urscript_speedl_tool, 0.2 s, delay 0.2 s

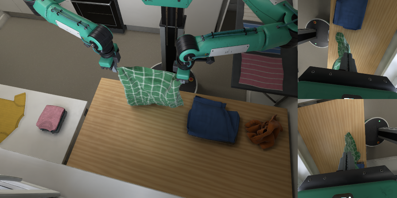R -231 732 520, 1 100 1, 24 -1 97, 2. L 83 730 439, 0 100 0, -23 0 -97, 3. Base. Camera 1984, -9 90 43, 100 9 0

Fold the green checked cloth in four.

speedl(in_tool([0.003, -0.117, 0.086, 0.00, 0.00, 0.00]), a=5) # right
rq_move(255) # right
speedl(in_tool([0.000, 0.122, 0.084, 0.00, 0.00, 0.00]), a=5) # left
rq_move(241) # left
set_base([0.000, 0.000, 0.00])
